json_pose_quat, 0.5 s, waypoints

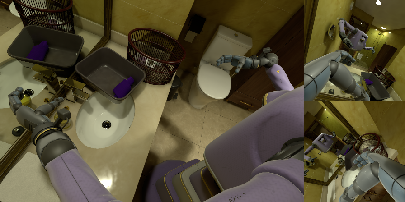R 440 -91 420, -20 96 -20, 92 12 -37, 83, tips 17 -11 104, 26 92 107, 7 92 107. L 477 672 459, 84 -38 -39, -45 -89 -9, 83, tips 17 11 104, 26 -92 107, 7 -92 107. Camera 135 612 937, 39 -42 -82, -44 -87 23
{"right": {"position": [0.440, -0.091, 0.420], "rotation": [0.559, -0.592, -0.497, -0.299], "gripper": 0.083, "thumb": [0.017, -0.011, 0.104], "index": [0.026, 0.092, 0.107], "middle": [0.007, 0.092, 0.107]}, "left": {"position": [0.477, 0.672, 0.459], "rotation": [0.089, 0.805, -0.217, 0.545], "gripper": 0.083, "thumb": [0.017, 0.011, 0.104], "index": [0.026, -0.092, 0.107], "middle": [0.007, -0.092, 0.107]}}

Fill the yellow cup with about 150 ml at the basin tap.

{"right": {"rotation": [0.560, -0.592, -0.497, -0.300]}, "left": {"position": [0.509, 0.649, 0.461], "rotation": [0.086, 0.791, -0.254, 0.549]}}
